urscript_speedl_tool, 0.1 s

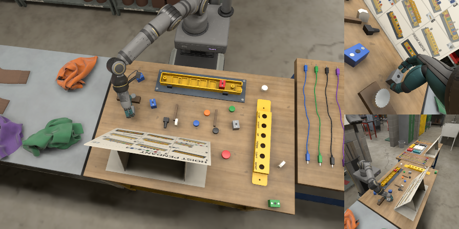R -254 1002 444, 0 100 0, 10 0 -100, 43, tips 13 12 104, 20 68 106, 5 67 106. Base. Camera 1035, -6 92 38, 100 7 0

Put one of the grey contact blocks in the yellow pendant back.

speedl(in_tool([-0.001, 0.007, 0.003, 0.00, 0.00, 0.00]), a=5)
rq_move(144)
set_thumb([0.000, 0.012, 0.000])
set_index([0.000, -0.022, 0.000])
set_middle([0.000, -0.015, 0.000])
set_base([0.000, 0.000, 0.00])
